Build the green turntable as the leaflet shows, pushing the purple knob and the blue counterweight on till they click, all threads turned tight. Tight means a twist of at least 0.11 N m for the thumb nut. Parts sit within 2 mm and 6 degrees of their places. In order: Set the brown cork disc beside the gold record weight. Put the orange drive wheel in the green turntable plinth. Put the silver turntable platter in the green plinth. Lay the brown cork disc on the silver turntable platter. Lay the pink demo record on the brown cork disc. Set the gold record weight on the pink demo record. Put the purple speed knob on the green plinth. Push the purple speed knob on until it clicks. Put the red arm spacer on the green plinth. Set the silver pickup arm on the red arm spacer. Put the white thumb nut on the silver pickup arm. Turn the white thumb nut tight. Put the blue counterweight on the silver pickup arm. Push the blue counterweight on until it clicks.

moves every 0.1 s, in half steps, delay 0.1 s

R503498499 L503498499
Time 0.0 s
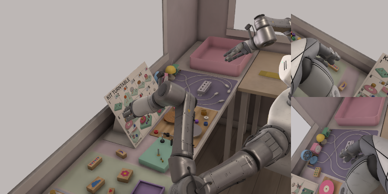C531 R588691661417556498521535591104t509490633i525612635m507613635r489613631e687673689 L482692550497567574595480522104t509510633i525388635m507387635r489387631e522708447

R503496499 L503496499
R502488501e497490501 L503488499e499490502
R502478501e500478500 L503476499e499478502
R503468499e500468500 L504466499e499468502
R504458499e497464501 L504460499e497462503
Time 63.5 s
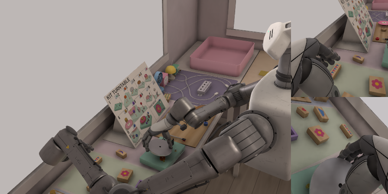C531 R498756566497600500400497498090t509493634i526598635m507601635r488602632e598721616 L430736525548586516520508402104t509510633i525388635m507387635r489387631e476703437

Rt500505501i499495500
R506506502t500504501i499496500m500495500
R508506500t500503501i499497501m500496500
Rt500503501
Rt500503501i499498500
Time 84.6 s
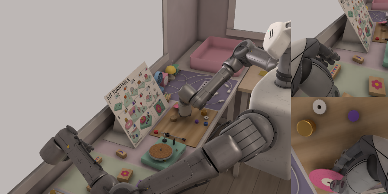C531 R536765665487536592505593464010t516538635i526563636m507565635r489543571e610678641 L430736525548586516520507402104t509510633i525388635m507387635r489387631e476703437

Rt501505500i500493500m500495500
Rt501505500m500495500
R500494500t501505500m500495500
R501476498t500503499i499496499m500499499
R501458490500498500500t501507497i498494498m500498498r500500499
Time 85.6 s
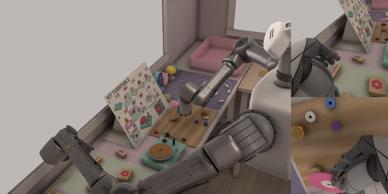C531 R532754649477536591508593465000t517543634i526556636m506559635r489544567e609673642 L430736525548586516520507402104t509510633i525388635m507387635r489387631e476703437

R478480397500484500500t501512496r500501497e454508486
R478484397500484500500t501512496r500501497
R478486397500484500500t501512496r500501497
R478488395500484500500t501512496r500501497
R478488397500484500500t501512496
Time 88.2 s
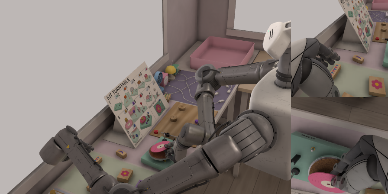C531 R509754561439534572517594471000t517543635i526556636m507559635r489546560e561692608 L430736525548586516520508402104t509510633i525388635m507387635r489387631e476703437

R502502501498502508500t499507498
R504506501498500506500t499506498r500499501
R504508501497500501500t498506498m500498499r500499501
R502508501495500496500t498507497i499496498
R502506501486500490500t498507498e505490512
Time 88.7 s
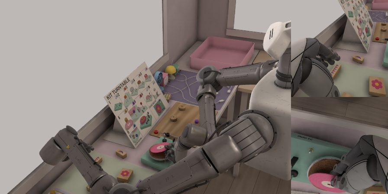C531 R509755561439533572512594468000t517542635i526555636m507559635r489545562e562694609 L430736525548586516520508402104t509510633i525388635m507387635r489387631e476703437

R502504501478500483500t498507498i499497499
R501500503477500480500t498506498
R501500503478500483500t499505499i499497499m500499500
R502500501486500490500t499501500i500498499
Rt500499500i500500499m500500499
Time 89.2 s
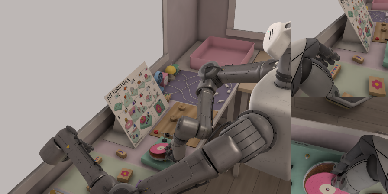C531 R509757561445553565525584452000t517543635i526556636m507559635r489545563e565691613 L430736525548586516520508402104t509510633i525388635m507387635r489387631e476703437

hold
Rt500499500i500501500m500501500
Ri500501500m500502500
Rt500497499i500503500m500504500
Rt499496500i500504500m500504500
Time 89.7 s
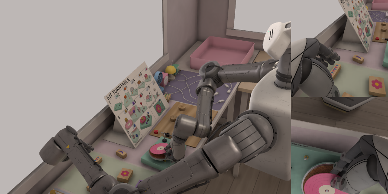C531 R509757561446555564526583451003t517541635i526558636m507561635r489545563e565690614 L430736525548586516520508402104t509510633i525388635m507387635r489387631e476703437

Rt500497500i500504500m500502500r500499502
Rt500499500i500503500
R502498501
R502496501495496490500r500500501
R502494501491492481500
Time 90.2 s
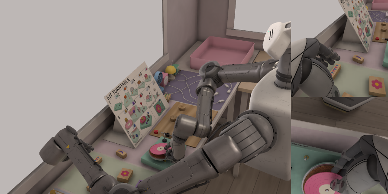C531 R509757561446555564526583451010t516538634i526563636m507564635r489544565e565690614 L430736525548586516520508402104t509510633i525388635m507387635r489387631e476703437

R501494498489492474500i499501500m500499500r500500502
R501496496487492473500r500500503
R504494495482494476500r500499503
R506496495481498481500r500499503
R508496494485500487500i500499500
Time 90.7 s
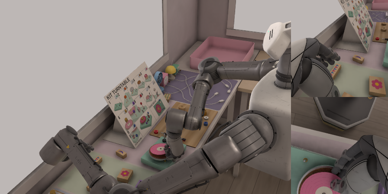C531 R509757559456572553547569445010t516538634i525564636m507563635r489544568e564685615 L430736525548586516520508402104t509510633i525388635m507387635r489387631e476703437

R511494491492500493500r500500502
R511474491
R509458492498500499500r500500501
R508468496
hold
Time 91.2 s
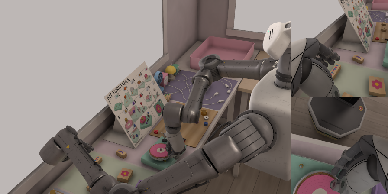C531 R512753557461579547551561440009t516538634i525563636m507563635r489543571e564682616 L430736525548586516520508402104t509510633i525388635m507387635r489387631e476703437

R502498501
hold
Ri500501500
Rt499495501i500508501m499497498
Rt497481503i499523503m498486484
